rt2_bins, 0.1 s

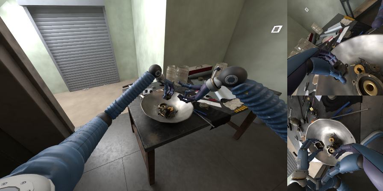R 687 66 248, 20 97 -12, 3 -12 -99, 77, tips 15 -4 142, 24 88 142, 6 88 142, -9 32 71. L 793 160 120, -5 -5 -100, -83 56 2, 55, tips 14 -8 144, 23 -79 142, 6 -78 142, -11 -76 137. Camera 146 39 538, 75 38 -54, 42 -91 -6

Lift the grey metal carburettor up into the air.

0 126 131 127 133 132 122 87 128 128 128 128 128 128 128 128 128 128 128 128 126 132 134 119 138 131 166 128 128 128 128 128 128 128 128 128 128 128 128
